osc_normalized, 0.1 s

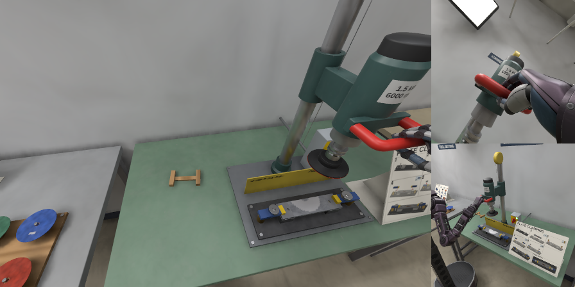R 347 -387 433, 85 30 -44, 44 5 90, 7, tips 13 36 101, 20 58 105, 4 53 105, -9 37 47, -18 35 42. Base. Camera 135 -9 668, 72 -6 -69, -8 -100 0

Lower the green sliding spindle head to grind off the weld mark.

[-0.007, -0.005, 0.017, 0.000, 0.000, 0.000, 1.00, 0.000, 0.000, 0.000, 0.000, 0.000, 0.000, 0.000, 0.000, 0.000, 0.000, 0.000, 0.000, 0.000, 0.000, 0.000, 0.000, 0.000, 0.000]
